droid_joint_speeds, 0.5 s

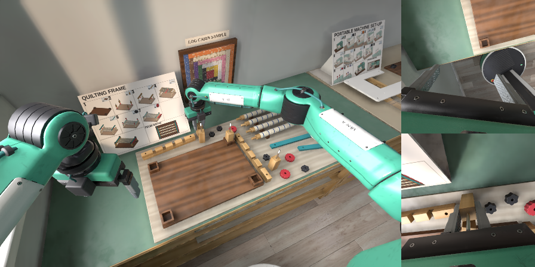R joints 86 27 -93 52 -90 84 -137, 783 -272 67, 0 0 -100, -30 -95 0, 27. L joints 109 36 -89 95 106 -101 16, 584 158 314, 0 0 -100, -71 -71 0, 110. Torso joints 580. Base. Camera 296 112 709, 52 -42 -75, -67 -74 -5

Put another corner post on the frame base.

[0.17, 0.02, 0.04, 0.05, 0.05, 0.19, 0.02, 1.00, 0.00, 0.00, 0.00, 0.00, 0.00, 0.00, 0.00, 0.00, 0.000, 0.000, 0.000, 0.000]
